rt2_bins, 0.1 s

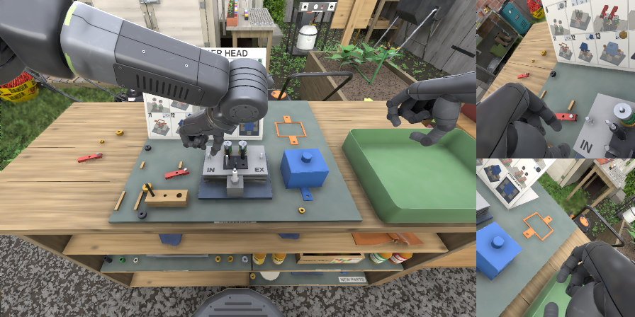R 369 -328 247, 0 0 -100, 97 26 0, 16, tips 18 25 106, 17 68 108, 6 43 74, -10 40 66, -22 39 59. L 417 71 160, 2 4 -100, -58 -82 -5, 7, tips 15 -31 124, 16 -63 125, 7 -44 74, -10 -40 66, -22 -39 60. Base. Head 0 45. Camera 71 -4 495, 68 0 -73, 0 -100 0

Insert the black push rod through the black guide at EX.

0 128 128 128 128 128 128 214 128 128 128 128 128 128 128 128 128 128 128 128 128 128 128 121 147 126 127 128 136 235 128 128 128 128 128 128 128 128 128 128 128 128 128 128 128 128 128 128 128 128
